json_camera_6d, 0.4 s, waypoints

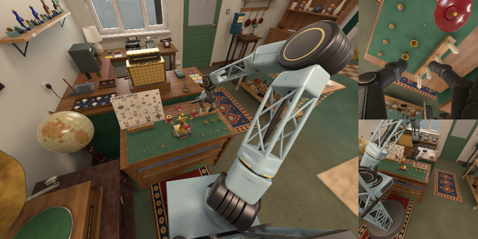R 221 -90 976, 8 58 81, -75 -50 43, 42, tips 0 -34 176, 30 125 157, 0 32 178, -30 123 158. Base. Head -8 49. Camera 909, 0 -66 -75
{"arm": {"position": [0.221, -0.090, 0.976], "rotation": [-0.659, 0.638, -0.399, -0.748, -0.501, 0.434], "gripper": 0.042, "thumb": [0.000, -0.034, 0.176], "index": [0.030, 0.125, 0.157], "middle": [0.000, 0.032, 0.178], "ring": [-0.030, 0.123, 0.158]}, "base": [0.000, 0.000, 0.000], "head": [-0.140, 0.854]}

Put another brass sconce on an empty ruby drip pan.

{"arm": {"position": [0.311, -0.087, 1.026], "rotation": [-0.305, 0.730, -0.611, -0.952, -0.230, 0.200], "gripper": 0.042, "thumb": [0.000, -0.034, 0.175], "index": [0.030, 0.124, 0.157], "middle": [0.000, 0.032, 0.178], "ring": [-0.030, 0.125, 0.157]}, "base": [0.000, 0.000, 0.000], "head": [-0.142, 0.854]}
